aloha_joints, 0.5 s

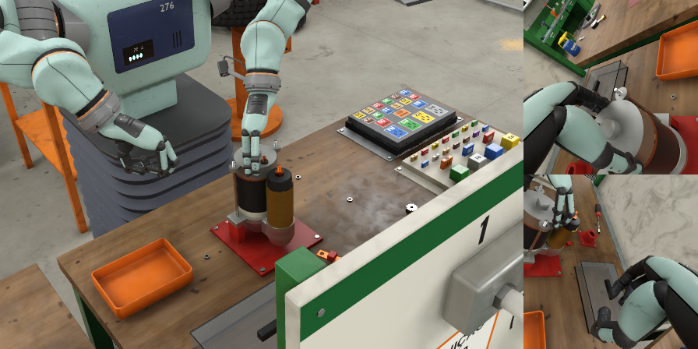R joints 128 88 -121 123 113 -41 23, 447 -218 252, 0 1 -100, 76 65 0, 8, tips 15 25 91, 15 54 92, 6 36 62. L joints 125 44 -117 121 67 -34 90, 418 -3 176, 0 0 -100, -71 70 0, 71, tips 13 0 105, 18 -83 106, 3 -82 106. Torso joints 279. Base. Camera 1133 -520 795, -64 48 -60, 62 79 -3
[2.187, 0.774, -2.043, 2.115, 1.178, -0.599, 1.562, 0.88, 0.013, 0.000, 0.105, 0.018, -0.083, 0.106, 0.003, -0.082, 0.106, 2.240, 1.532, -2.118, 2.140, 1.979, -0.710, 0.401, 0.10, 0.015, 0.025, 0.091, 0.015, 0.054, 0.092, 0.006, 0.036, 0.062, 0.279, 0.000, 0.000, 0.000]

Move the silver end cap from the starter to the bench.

[2.257, 0.788, -2.060, 2.116, 1.272, -0.565, 1.492, 0.69, 0.014, -0.027, 0.104, 0.017, -0.068, 0.108, 0.003, -0.071, 0.106, 2.240, 1.533, -2.118, 2.141, 1.978, -0.710, 0.402, 0.10, 0.015, 0.025, 0.091, 0.015, 0.054, 0.092, 0.006, 0.036, 0.062, 0.279, 0.000, 0.000, 0.000]
